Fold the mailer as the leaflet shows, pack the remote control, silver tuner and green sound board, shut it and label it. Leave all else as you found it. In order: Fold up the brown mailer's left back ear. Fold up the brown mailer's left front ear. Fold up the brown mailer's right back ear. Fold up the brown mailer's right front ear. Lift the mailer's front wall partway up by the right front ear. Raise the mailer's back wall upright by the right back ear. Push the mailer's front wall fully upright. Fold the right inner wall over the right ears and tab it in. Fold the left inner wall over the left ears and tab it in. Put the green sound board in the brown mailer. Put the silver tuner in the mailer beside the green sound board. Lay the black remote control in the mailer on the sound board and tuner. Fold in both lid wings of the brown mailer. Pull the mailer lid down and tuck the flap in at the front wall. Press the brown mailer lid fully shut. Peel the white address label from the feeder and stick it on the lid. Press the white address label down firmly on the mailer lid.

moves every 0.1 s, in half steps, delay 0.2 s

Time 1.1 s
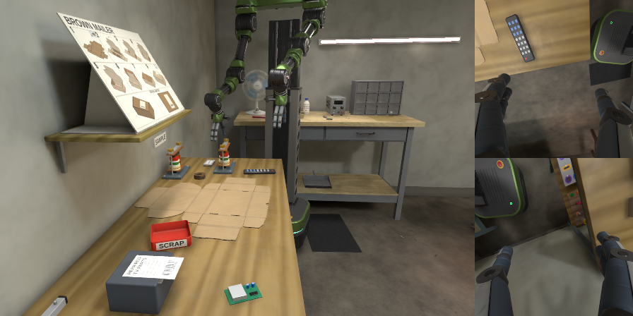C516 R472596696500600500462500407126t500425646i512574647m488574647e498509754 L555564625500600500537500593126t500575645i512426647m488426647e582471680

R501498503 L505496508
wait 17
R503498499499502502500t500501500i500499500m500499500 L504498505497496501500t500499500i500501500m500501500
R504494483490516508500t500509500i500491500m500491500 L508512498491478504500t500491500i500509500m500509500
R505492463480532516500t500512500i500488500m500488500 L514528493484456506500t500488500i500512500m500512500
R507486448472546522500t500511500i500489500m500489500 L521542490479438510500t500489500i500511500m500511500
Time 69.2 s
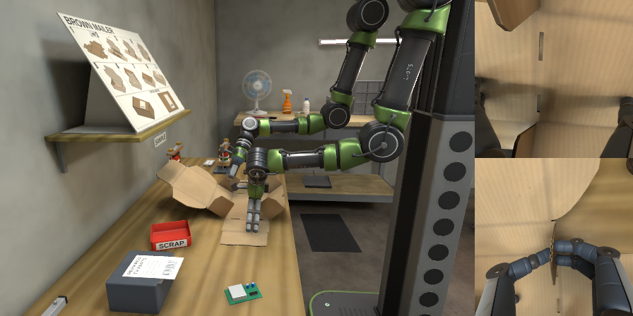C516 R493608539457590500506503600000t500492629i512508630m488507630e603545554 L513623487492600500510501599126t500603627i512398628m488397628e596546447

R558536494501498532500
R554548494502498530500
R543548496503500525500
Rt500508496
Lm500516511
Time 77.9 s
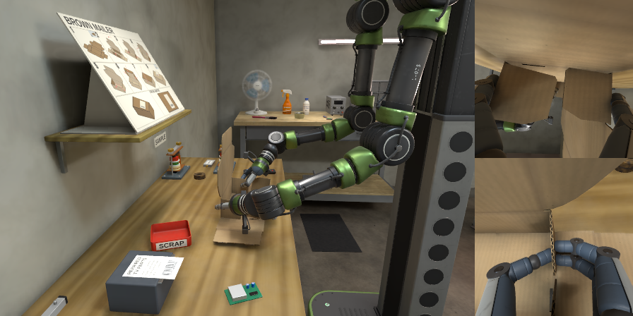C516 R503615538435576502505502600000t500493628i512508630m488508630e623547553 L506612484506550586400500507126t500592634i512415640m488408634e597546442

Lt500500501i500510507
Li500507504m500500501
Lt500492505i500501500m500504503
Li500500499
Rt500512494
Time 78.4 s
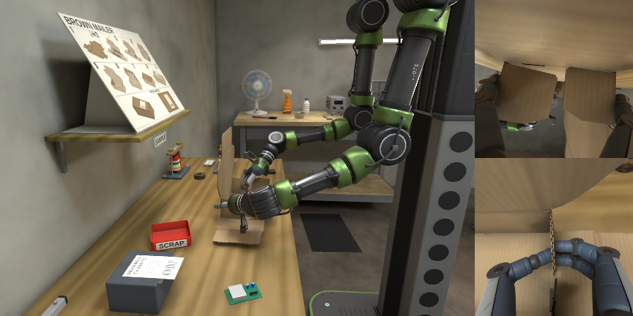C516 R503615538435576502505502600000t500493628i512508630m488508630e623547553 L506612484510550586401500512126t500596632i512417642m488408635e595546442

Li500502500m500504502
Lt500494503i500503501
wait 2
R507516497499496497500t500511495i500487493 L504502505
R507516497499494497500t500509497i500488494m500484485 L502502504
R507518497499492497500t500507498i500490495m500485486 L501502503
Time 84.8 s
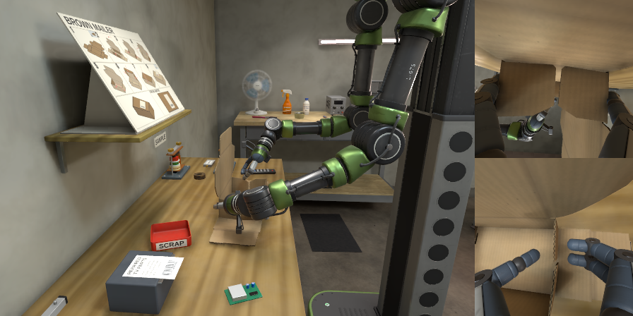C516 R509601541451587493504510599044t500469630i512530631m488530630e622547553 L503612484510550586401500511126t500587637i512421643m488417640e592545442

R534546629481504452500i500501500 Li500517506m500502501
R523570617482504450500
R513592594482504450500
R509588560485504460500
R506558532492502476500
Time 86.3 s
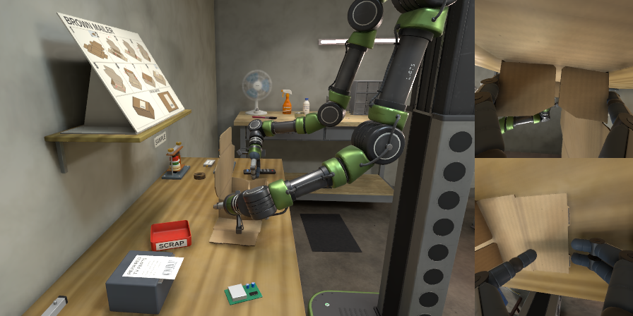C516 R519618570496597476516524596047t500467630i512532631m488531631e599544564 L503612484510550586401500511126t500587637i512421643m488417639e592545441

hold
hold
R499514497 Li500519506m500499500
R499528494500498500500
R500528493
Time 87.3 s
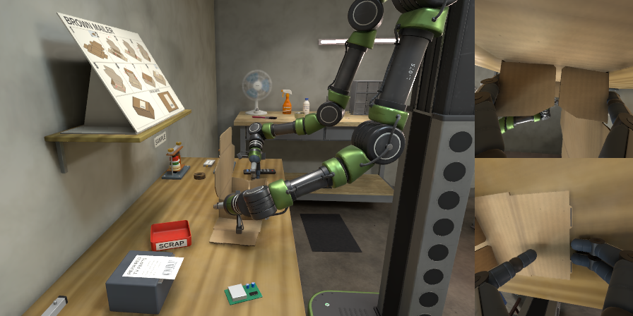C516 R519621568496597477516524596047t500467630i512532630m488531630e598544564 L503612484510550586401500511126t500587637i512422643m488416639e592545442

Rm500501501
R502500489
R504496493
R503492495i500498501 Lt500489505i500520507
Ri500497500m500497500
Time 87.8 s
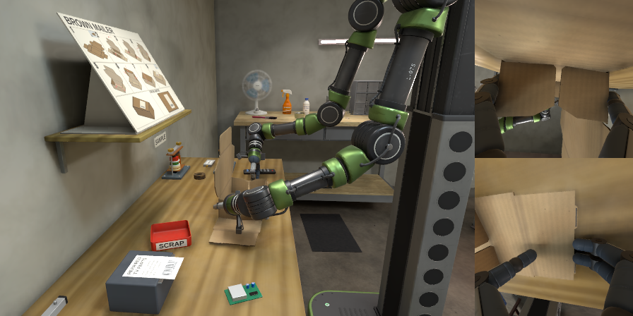C516 R518621567496597477516523596049t500467630i512534631m488534631e598544563 L503612484510550586401500511126t500587637i512422643m488416639e592545441

Ri500496500
R504496498m500496499
Ri500495499
Ri500495499m500495499
Ri500494499
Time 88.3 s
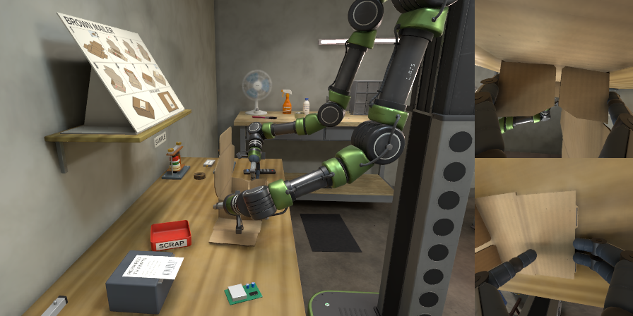C516 R518620567496597477516524596049t500467630i512534631m488534631e599544563 L503612484510550586401500511126t500587637i512422643m488416639e592545441

R502494497
R502488494m500495499
R501480491i500494498m500495498
R501472487 Lm500499500
R501466484
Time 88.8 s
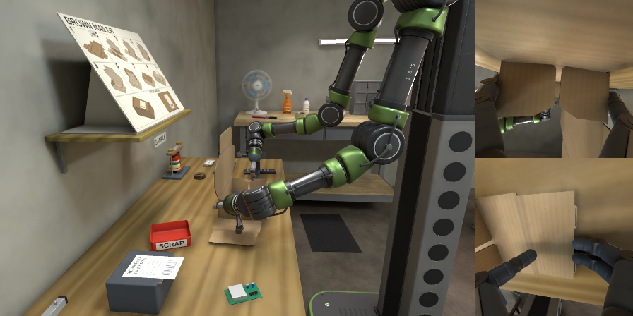C516 R518619567496597477516524596048t500467630i512533631m488533631e599544563 L503612484510550586401500511126t500587637i512422643m488416639e592545441

R498462480i500494498m500495498
R499460476
R499460468i500493498m500494498 Lm500510505
R499460461
R497464456
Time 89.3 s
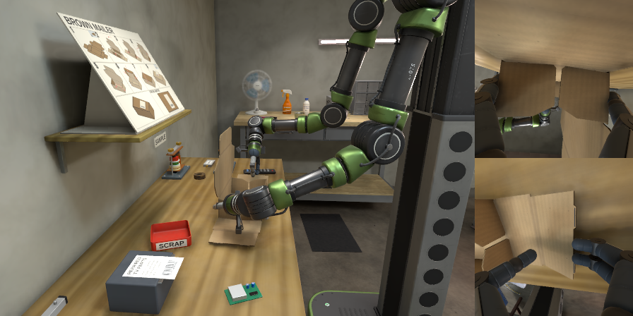C516 R518611564496597477516523596048t500467630i512532630m488532630e601545561 L503612484510550586401500511126t500587637i512422643m488415639e592545441

R499472461m500495500 Lm500505503
Ri500495500
R502496485m500498501
Ri500498502m500499502
Ri500499502m500501502
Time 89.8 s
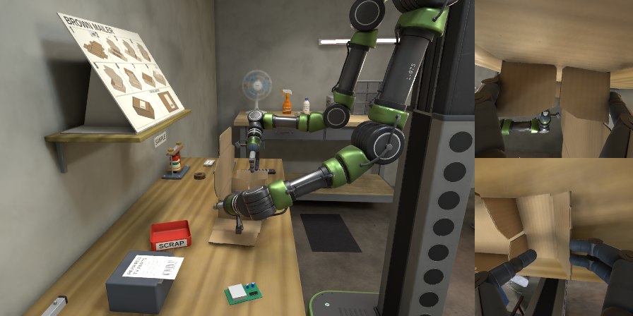C516 R517605558496597477516523596043t500467630i512528629m488528629e603545560 L503612484510550586401500512126t500588636i512422644m488417641e591545441

Ri500500502
Ri500501502m500502502
R505508503i500501502m500503502 Li500518506m500506502
R510522537i500501502m500503502
R514542571i500501502
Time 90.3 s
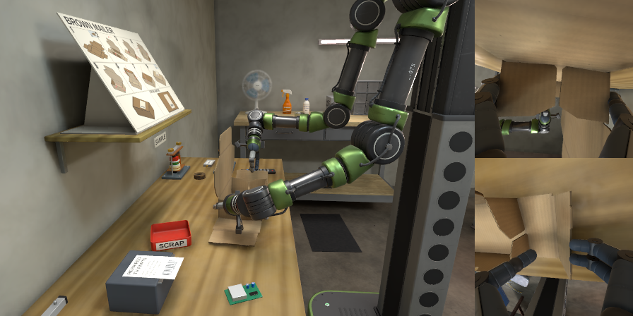C516 R517605558496597477516523596045t500467630i512530630m488530630e603545559 L503612484510550586401500512126t500588636i512422644m488418641e591545441

R515568574
R510580554i500501500
R507568519i500501499m500500499
R501544491
R499518468
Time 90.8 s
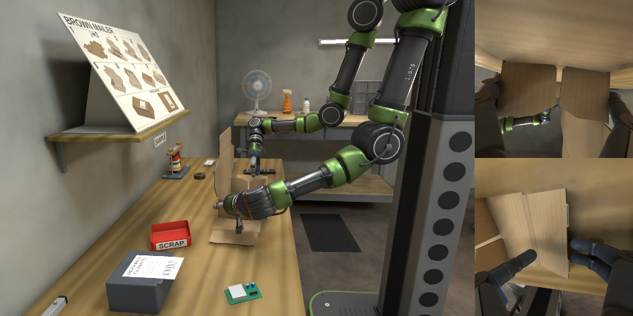C516 R519618569496597476516525596047t500467630i512532632m488532631e599544564 L503612485510550586401500511126t500588636i512423644m488419641e592545441

R496502457
R496478457
R497454465
R497434467500500504500
R497424465501500510500
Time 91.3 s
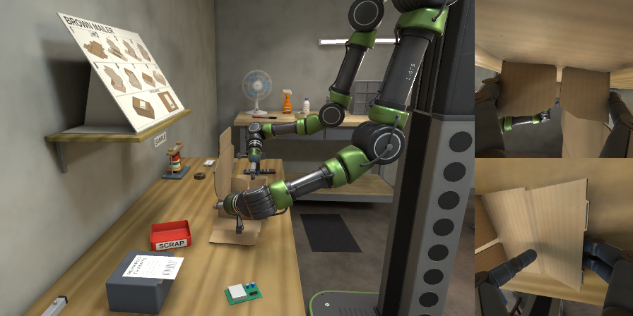C516 R518618562496597477516524596047t500467630i512532631m488532630e600545561 L503612484510550586401500511126t500588636i512423644m488419641e592545442

R497418453502500515500
R494414442503500521500 Lt500489506i500517506m500505503
R492416424504500524500
R490422408503500525500i500499499
R488434393502500527500i500498499
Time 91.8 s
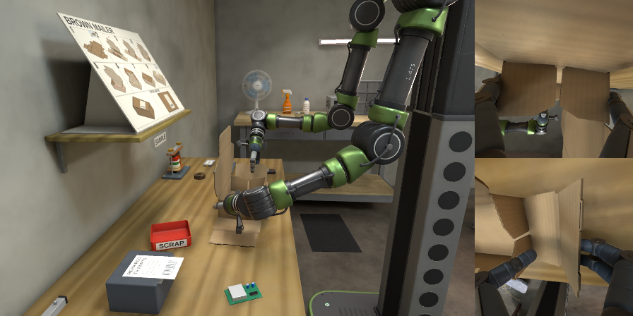C516 R516601552486597479513523596048t500467630i512533631m488532630e609546557 L503612484510550586401500511126t500589636i512423644m488419641e592545441

R486450384503500525500 Li500515505
R487470380502500523500
R488484393501500517500
R494478461495502511500i500500501m500498500
R505466541488506507500
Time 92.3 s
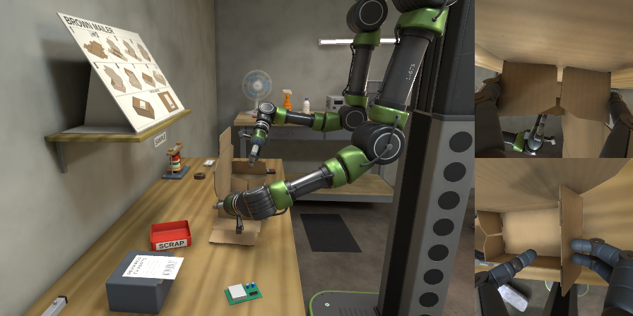C516 R512592530470594481509522597047t500467630i512531630m488533631e617547553 L503612484510550586401500511126t500589636i512423644m488420641e592545441

R512464607483508504500
R519474638485508502500m500498500
R522492647485508502500
R526508649485508502500m500499500
R527518650485508502500m500501500
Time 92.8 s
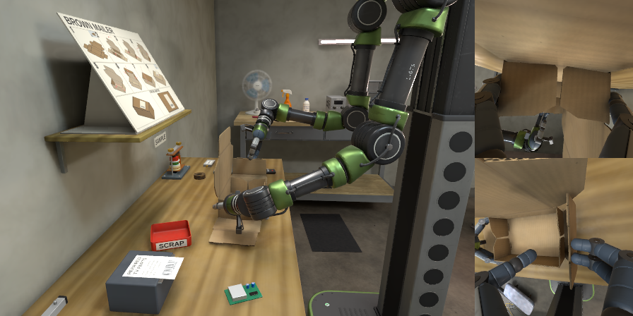C516 R514586546466591474513532594047t500467630i512531631m488531631e618547554 L503612484510550586401500511126t500589636i512423644m488420641e592545441

R528524646486508500500m500501500
R525542635486508500500
R523566617484508499500 Lt500487506i500514504m500505502
R516600575484508499500
R510618533486506500500
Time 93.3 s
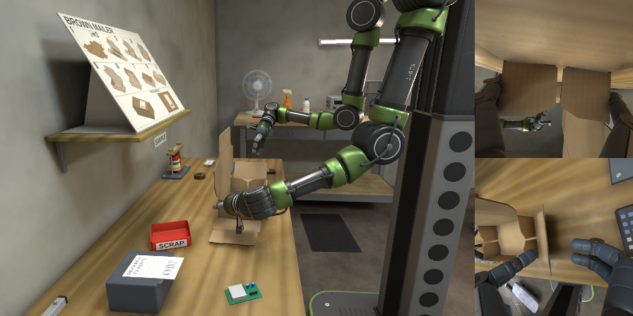C516 R519593574464587466518543589047t500467630i512531631m488532631e613547559 L503612484510550586401500511126t500589636i512424644m488420641e592545441

R505596503
R503554495497504501500
R502516497500502500500
hold
hold
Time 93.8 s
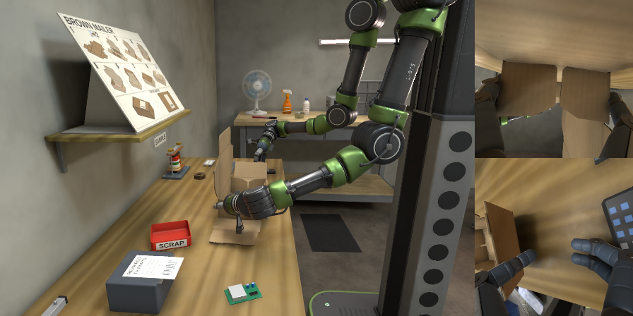C516 R520609578462584461520549585047t500467630i512531631m488532631e609546563 L503612484510550586401500511126t500588636i512423644m488420641e592545441

hold
R494514465502500504500
R486526432503498507500
R484514409504496509500
R483488411502490508500 Li500514505m500506503
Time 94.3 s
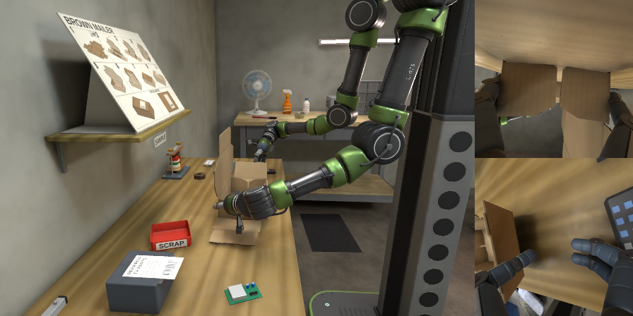C516 R519611574461584461519548585047t500467630i512531631m488532631e610546561 L503612485510550586401500511126t500588636i512423644m488420641e592545442

R483464411498484506500
R481452407494478506500
R480456397488474504500
R479466392485472505500
R480480390483474504500
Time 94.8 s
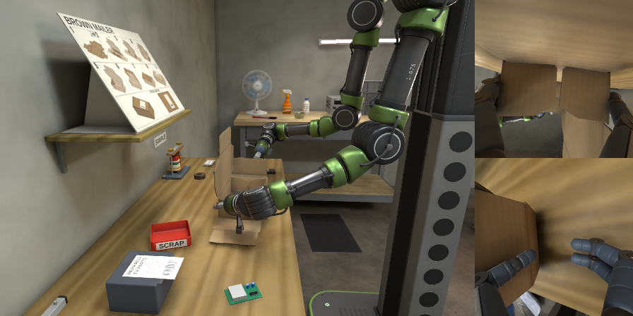C516 R515606555462582456508550586047t500467630i512531631m488532631e612547557 L503612484510550586401500511126t500588636i512423644m488419641e592545441

R482494394486480503500
R486510410494488501500
R490522430506498502500t500496501
R491526454527508506500
R490524475546516513500t500498501i500501500
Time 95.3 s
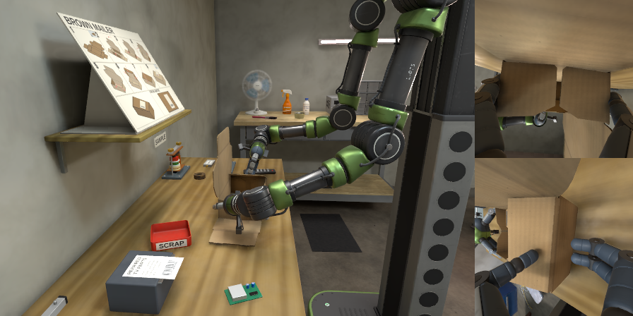C516 R511605535467578446496556583045t500469629i512531631m488532631e608546557 L503612484510550586401500511126t500588636i512423644m488419641e592545441

R481526493551518528500t500503500i500499500m500498500
R471534501543518540500t500506499i500497499m500497499
R461544506531514548500
R458550506524510548500m500497499
R467544507517508537500i500497500m500496500 Lt500487507i500512505
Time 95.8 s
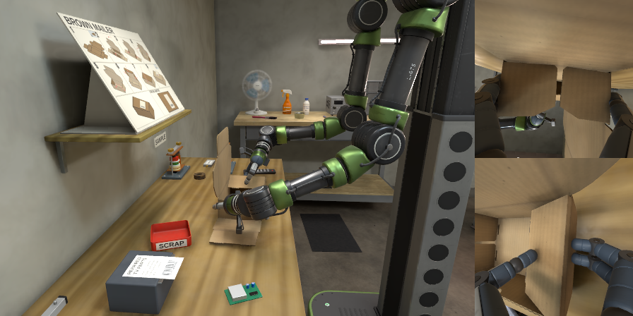C516 R506611532448582474498529596043t500470629i512531630m488530630e617547554 L503612484509550586401500511126t500589635i512423644m488420641e592545441

R477536507511506524500t500502500
R485528505507504514500t500503500i500497500m500496500
R489524502508504510500t500504500
R493522500510508506500t500503500i500498500
R493524500512512503500
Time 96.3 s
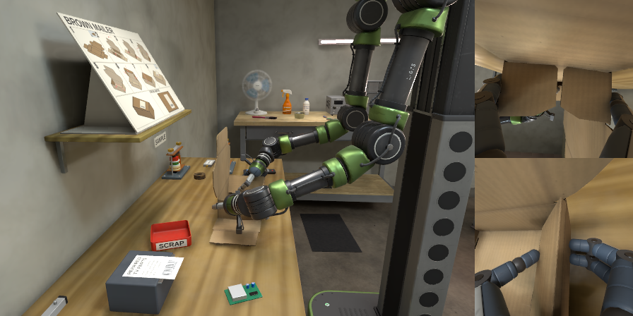C516 R500617534434573483497520598037t500473628i512528630m488527630e616547554 L503612484509550586401501510126t500590635i512424645m488420642e592545441

R492524497515514502500 Li500510503
R492524497517516504500t500495501i500502500m500503501
R492522495518518505500t500494501
R493518496517516506500
R496516495512512508500
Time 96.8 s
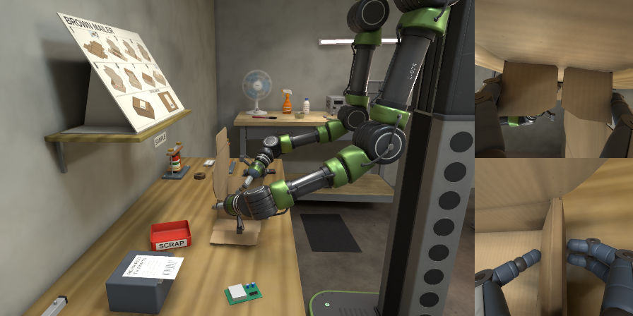C516 R499618534435576495505511599039t500471629i512528630m488528630e616547553 L503612483508550586400501509126t500591634i512424644m488421642e592545441

R500500500500500500500 L500500500500500500500
Li500508503m500504502
Lt500483509
Rt500501500
hold
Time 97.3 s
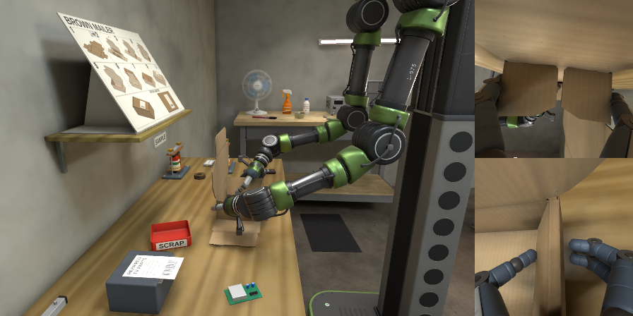C516 R499618534437578495505510599043t500468629i512529630m488529631e616547553 L502613483508550586400501508126t500590635i512424644m488420642e592545441

hold
R503508499500504507500t500502500 Li500510504m500506503
R502518501501506513500
R502520501507510512500
R502520501512514508500i500499500m500498500
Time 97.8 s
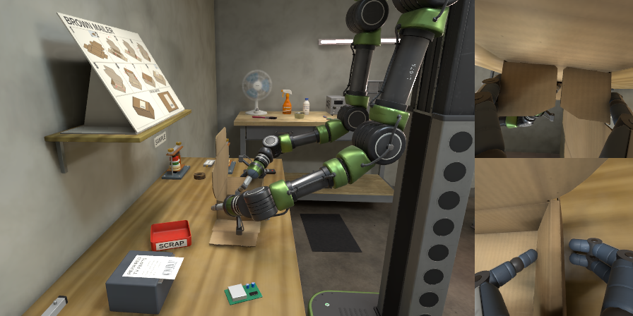C516 R499618534434575496506511599042t500470630i512529630m488529631e617547553 L502612483507550586400501508126t500590636i512423644m488419641e592545441

R502516501514514504500t500503499 L502500504
R501508503512512503500t500507497i500495499m500495498
R500502507510510504500t500513494i500491497m500492497
R499496509508510503500t500517491i500488495m500488495
R501492510508510503500t500512494i500491497m500491497
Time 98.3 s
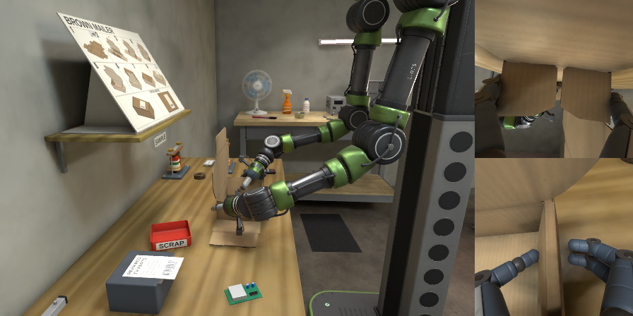C516 R499618535436577503511505599032t500475627i512525629m488524629e618547553 L502613483507550586400501508126t500590636i512423644m488419641e592545441

R502492511507508500500t500509496i500494498m500493498
R505494510507506497500t500501500i500499500m500499500
R505496510505506496500t500503498i500498499m500498499 Lm500508503
R504496509t500502499
Rt500510497i500490498m500491498
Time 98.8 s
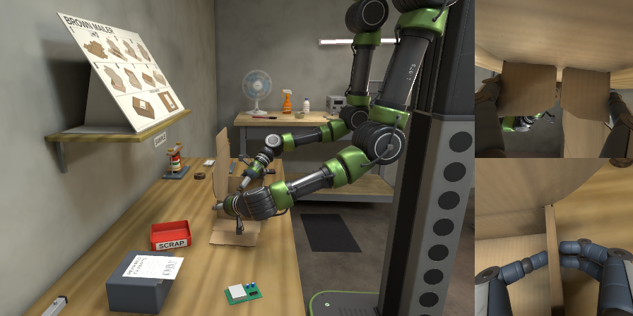C516 R499617537437577509515501599012t500486622i512516626m488515626e619547553 L502613483508550586400501509126t500589636i512422644m488419641e592545441

Ri500491499
R501500503501500498500t500509498m500492499
Rt500508498
R502498501t500505500i500496500m500495500
Rt500502501i500499501m500498500
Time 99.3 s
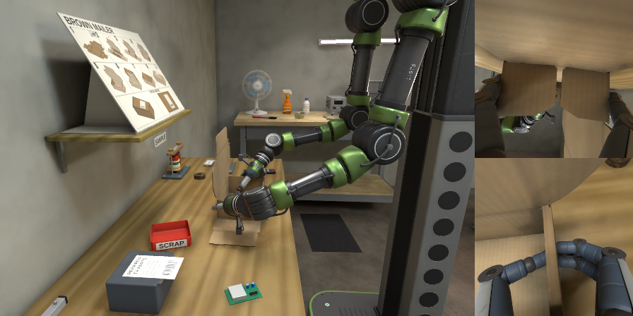C516 R499617538438578511517499599004t500490624i512511627m488511627e619547553 L502613484508550586400501509126t500588636i512422644m488420641e592545441

Rt500500501i500500501m500499500
R501500503t500499502i500501501m500501501
R502498501t500499501 L502498501500500500500
Rt500502500i500499500m500499500
Ri500499500
Rm500498499
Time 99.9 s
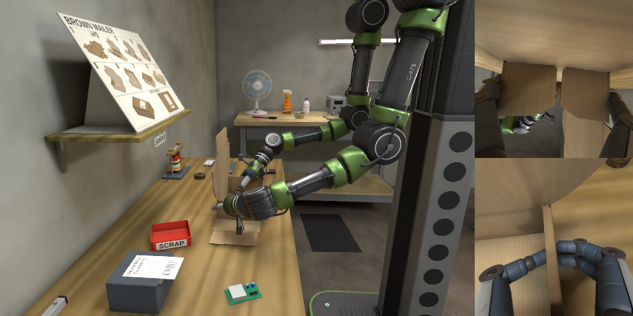C516 R500617538438578511517499599007t500488627i512512629m488512629e619547553 L502613484507550586400501508126t500588636i512422644m488420641e593545441

Rt500503499
R501500498t500501499
R498502496496498502500t500500499i500499500m500499500
R497502498496496502500t500498500i500501500m500501500 Li500510503
R499500502498498499500i500502500m500502500
hold
R502498504502502497500
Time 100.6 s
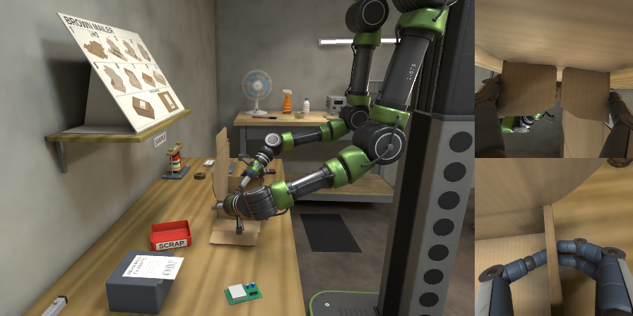C516 R499617538438578509515501599009t500487626i512513629m488513629e619547553 L502612483507550586400501508126t500588636i512423644m488420641e592545441

hold
Lm500508504
Rt500497503i500497502m500497502
hold
R501500503i500496501m500496501
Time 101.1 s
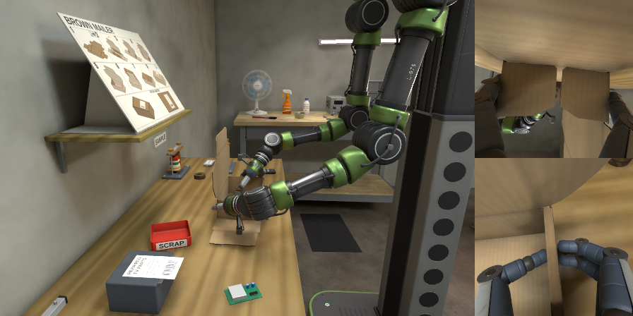C516 R499617538439579510516500599011t500486627i512513629m488514630e619547553 L502613484507550586400501508126t500588636i512422643m488420641e592545441

Ri500495500m500495500
Rt500503499i500498499m500498499
Rt500511493i500494496m500494496
Rt500518487i500489492m500489492
Rt500517487i500488492m500487492
